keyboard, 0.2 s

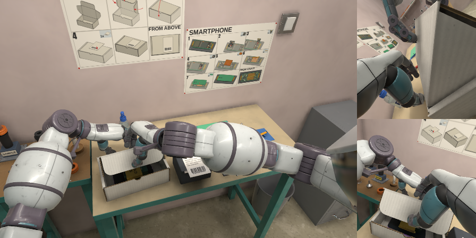R -141 560 543, -41 91 10, -36 -26 89, 55, tips 23 16 153, 30 91 154, 6 93 154. L -210 650 650, 17 94 31, -91 27 -33, 50, tips 22 -23 153, 30 -93 155, 6 -93 154. Base. Camera 712, 1 61 79, 100 -2 0

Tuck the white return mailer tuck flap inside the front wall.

R> f4 i3 j1 x5 L> x1
